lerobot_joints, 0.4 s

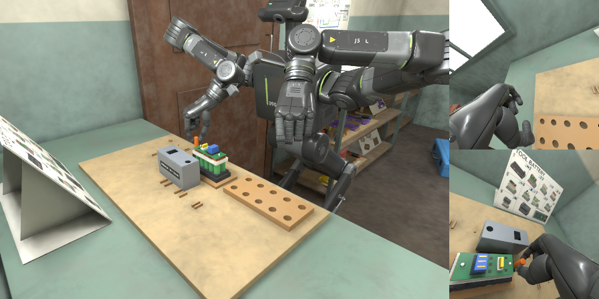R joints 132 16 -110 115 79 -90 126, 470 -50 119, 6 -2 -100, 87 -49 6, 1, tips 16 36 124, 16 60 125, 7 45 62, -10 42 56, -22 41 51. L joints 147 56 -116 117 82 -89 86, 484 285 210, 0 0 -100, -86 -50 0, 21, tips 16 -22 106, 17 -72 107, 6 -44 74, -10 -40 66, -21 -39 60. Torso joints 177. Base. Camera 952 608 468, -61 -67 -43, -74 68 -1
{"right_j1.pos": 131.6, "right_j2.pos": 15.8, "right_j3.pos": -110.5, "right_j4.pos": 115.1, "right_j5.pos": 79.3, "right_j6.pos": -90.2, "right_j7.pos": 125.7, "right_grip.pos": 1, "right_thumb_x.pos": 15.8, "right_thumb_y.pos": 36.2, "right_thumb_z.pos": 124.1, "right_index_x.pos": 15.6, "right_index_y.pos": 59.5, "right_index_z.pos": 125.1, "right_middle_x.pos": 6.9, "right_middle_y.pos": 44.9, "right_middle_z.pos": 62.3, "right_ring_x.pos": -10.3, "right_ring_y.pos": 42.2, "right_ring_z.pos": 56.0, "right_little_x.pos": -21.7, "right_little_y.pos": 41.3, "right_little_z.pos": 51.2, "left_j1.pos": 147.4, "left_j2.pos": 55.9, "left_j3.pos": -116.3, "left_j4.pos": 117.2, "left_j5.pos": 82.0, "left_j6.pos": -88.9, "left_j7.pos": 85.7, "left_grip.pos": 21, "left_thumb_x.pos": 16.3, "left_thumb_y.pos": -22.3, "left_thumb_z.pos": 106.0, "left_index_x.pos": 16.6, "left_index_y.pos": -72.0, "left_index_z.pos": 107.4, "left_middle_x.pos": 6.4, "left_middle_y.pos": -43.9, "left_middle_z.pos": 74.0, "left_ring_x.pos": -9.6, "left_ring_y.pos": -40.2, "left_ring_z.pos": 65.9, "left_little_x.pos": -21.4, "left_little_y.pos": -39.1, "left_little_z.pos": 59.8, "t1.pos": 176.6, "forward.pos": 0.0, "left.pos": 0.0, "turn_left.pos": 0.0}

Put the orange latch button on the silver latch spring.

{"right_j1.pos": 131.6, "right_j2.pos": 15.8, "right_j3.pos": -110.5, "right_j4.pos": 115.1, "right_j5.pos": 79.3, "right_j6.pos": -90.2, "right_j7.pos": 125.7, "right_grip.pos": 4, "right_thumb_x.pos": 15.7, "right_thumb_y.pos": 33.9, "right_thumb_z.pos": 124.2, "right_index_x.pos": 15.6, "right_index_y.pos": 61.5, "right_index_z.pos": 125.2, "right_middle_x.pos": 6.9, "right_middle_y.pos": 45.0, "right_middle_z.pos": 62.4, "right_ring_x.pos": -10.2, "right_ring_y.pos": 41.5, "right_ring_z.pos": 56.1, "right_little_x.pos": -21.0, "right_little_y.pos": 40.6, "right_little_z.pos": 51.5, "left_j1.pos": 147.4, "left_j2.pos": 55.9, "left_j3.pos": -116.3, "left_j4.pos": 117.2, "left_j5.pos": 82.0, "left_j6.pos": -89.0, "left_j7.pos": 85.7, "left_grip.pos": 22, "left_thumb_x.pos": 16.3, "left_thumb_y.pos": -22.3, "left_thumb_z.pos": 106.0, "left_index_x.pos": 16.5, "left_index_y.pos": -72.0, "left_index_z.pos": 107.3, "left_middle_x.pos": 6.5, "left_middle_y.pos": -43.9, "left_middle_z.pos": 74.1, "left_ring_x.pos": -9.7, "left_ring_y.pos": -40.3, "left_ring_z.pos": 65.7, "left_little_x.pos": -20.7, "left_little_y.pos": -39.2, "left_little_z.pos": 59.2, "t1.pos": 176.6, "forward.pos": -0.1, "left.pos": 0.0, "turn_left.pos": 0.0}
